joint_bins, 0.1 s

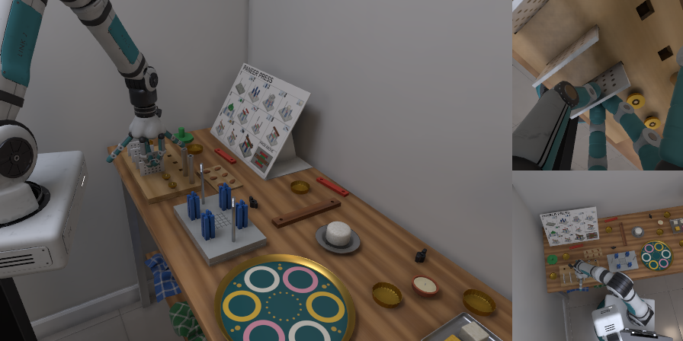R joints -58 26 116 0 38 133, 308 400 884, 0 0 -100, 26 -96 0, 7, tips 0 -8 147, 113 -36 129, 7 9 147, -8 11 147, -113 -37 129. Torso joints 665. Base. Camera 340 -638 1416, 24 84 -49, 96 -26 3

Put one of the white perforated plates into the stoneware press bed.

128 128 128 128 128 128 3 128 126 128 128 128 128 129 129 127 128 128 128 128 128 128 128 128 128 128
